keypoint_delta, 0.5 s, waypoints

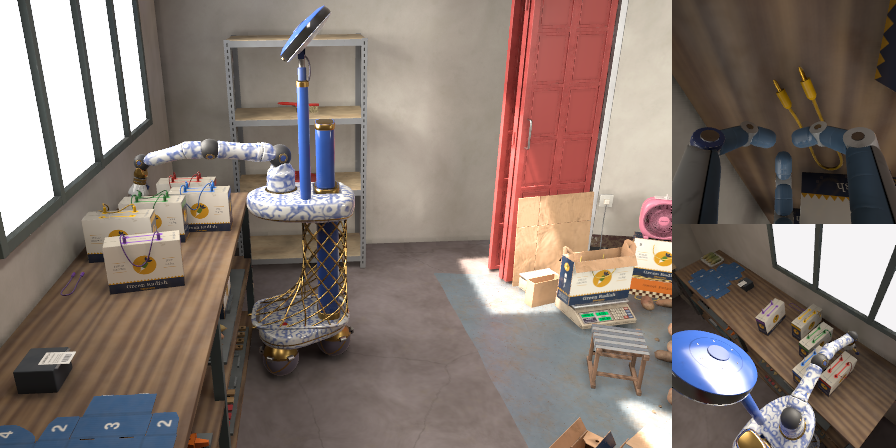R -963 984 2689, -19 97 -13, 79 7 -61, 20, tips 0 -18 132, 16 9 133, -16 9 132. Base. Camera 1039, 0 36 93, 100 1 0

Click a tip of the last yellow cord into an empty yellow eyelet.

R500532501497500503504501497t500500500i500500500m500501500
